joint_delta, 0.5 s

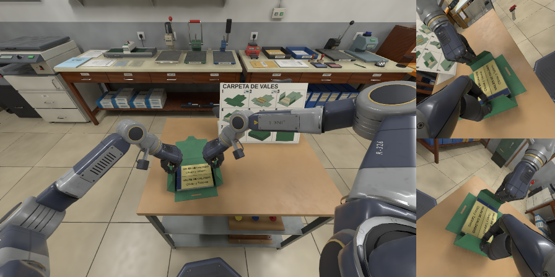R joints 36 102 -114 90 -55 44 134, 472 -93 66, -2 -15 -99, 14 98 -15, 0, tips 15 38 124, 17 49 125, 6 45 63, -10 42 56, -22 42 51. L joints 36 63 -72 89 78 -82 -36, 473 80 66, -2 15 -99, -13 98 15, 0, tips 15 -37 124, 17 -49 125, 6 -45 63, -10 -43 56, -22 -42 51. Torso joints 501. Base. Camera 115 -12 586, 70 -10 -70, -14 -99 0

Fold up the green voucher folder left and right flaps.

R457520489490495506540500t504519493i504480491m500500500r499501499l500500500 L462519498491489491535500t502487496i502512495m500500500r500500500l501500500 B500500500
